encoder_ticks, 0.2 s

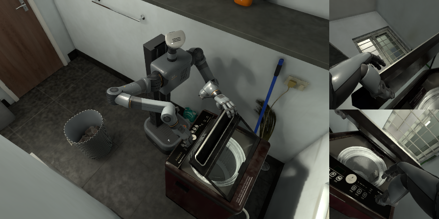R joints 104 119 -95 136 90 -54 30, 490 -331 1101, 2 0 -100, 98 20 2, 52, tips 17 12 123, 27 81 124, 6 81 124, -16 81 121. L joints 36 15 -41 120 -23 -62 47, 582 -52 1170, 78 -26 -57, -54 18 -82, 77, tips 16 -1 124, 28 -94 125, 6 -94 125, -17 -94 121. Torso joints 630. Base. Camera 819 -791 2237, -41 38 -83, 69 72 -1
3233,3405,968,3598,3076,1430,2388,52,17,12,123,27,81,124,6,81,124,-16,81,121,2456,2219,1586,3415,1790,1348,2588,77,16,-1,124,28,-94,125,6,-94,125,-17,-94,121,630,0,0,2048

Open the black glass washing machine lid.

3232,3400,968,3594,3077,1430,2389,52,17,12,123,27,81,124,6,81,124,-16,82,121,2558,2215,1652,3360,1909,1312,2541,62,15,-7,124,28,-93,125,6,-94,125,-17,-95,121,630,0,0,2048
